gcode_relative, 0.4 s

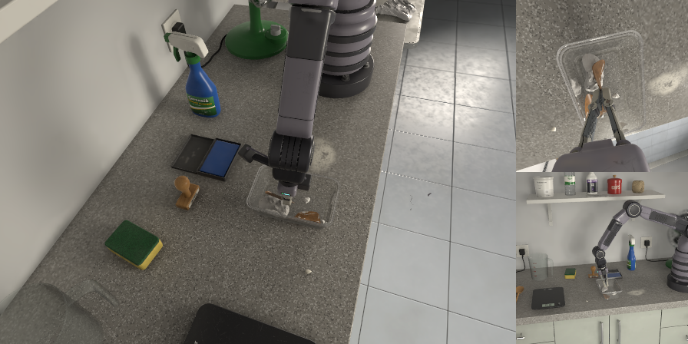R 334 335 964, -8 -20 -98, -64 -74 20, 0. Camera 508 657 1543, -20 -56 -80, -90 43 -7

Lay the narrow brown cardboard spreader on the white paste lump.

G91 G1 X0.4 Y0.9 Z-2.0 A0.0 B0.0 C0.0 S0.0
